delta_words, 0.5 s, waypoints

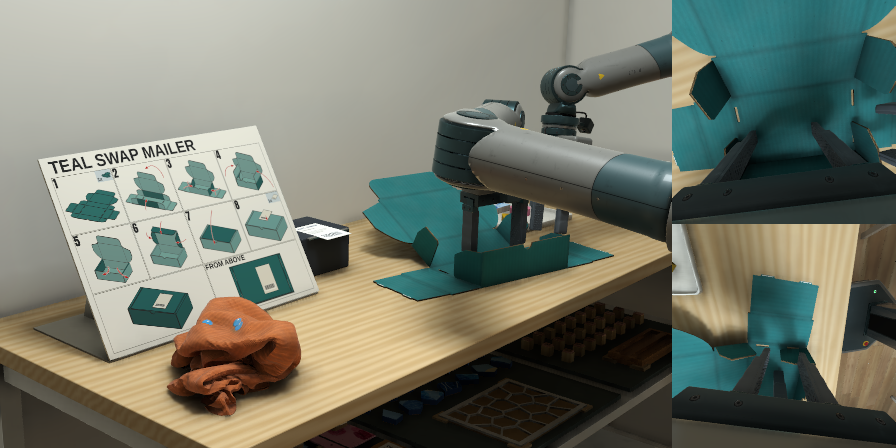R 398 487 1848, -9 98 -20, 57 -12 -82, 51. L 286 539 1766, 0 100 0, 82 0 57, 99. Base. Camera 554, 0 26 97, 100 -1 0

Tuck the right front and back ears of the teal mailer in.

R right 3 down 6 near 2 tipaway 1 open 1 L up 7 tipaway 0 B500500500
